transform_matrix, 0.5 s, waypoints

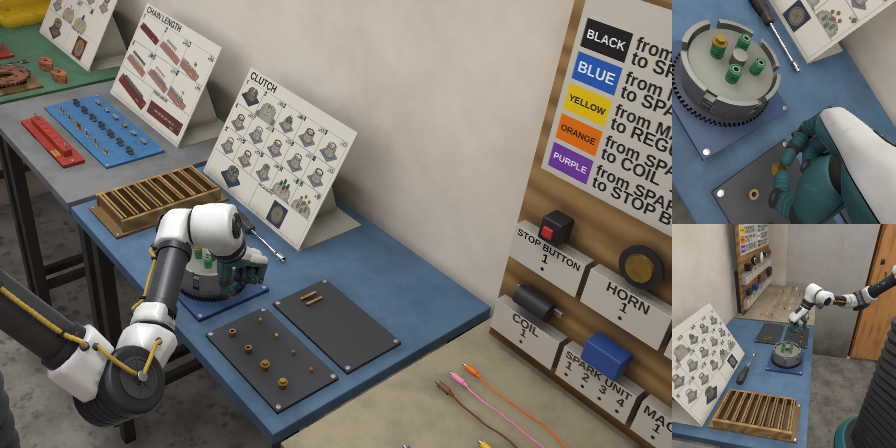R 433 -419 951, -15 1 -99, 98 -13 -15, 0, tips 18 35 106, 19 55 108, 7 45 62, -10 42 56, -22 41 51. Base. Camera -544 -845 1852, 80 20 -57, 28 -96 7
matrix: 0.127 0.981 -0.145 0.433 0.992 -0.127 0.010 -0.419 -0.008 -0.146 -0.989 0.951; gripper: 0.000; thumb: 0.018 0.035 0.106; index: 0.019 0.055 0.108; middle: 0.007 0.045 0.062; ring: -0.010 0.042 0.056; little: -0.022 0.041 0.051
base: 0.000 0.000 0.000

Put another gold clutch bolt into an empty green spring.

matrix: -0.585 0.802 -0.122 0.478 0.811 0.578 -0.091 -0.377 -0.002 -0.152 -0.988 0.975; thumb: 0.019 0.041 0.103; index: 0.020 0.049 0.104; middle: 0.007 0.045 0.063; ring: -0.011 0.043 0.056; little: -0.021 0.041 0.052
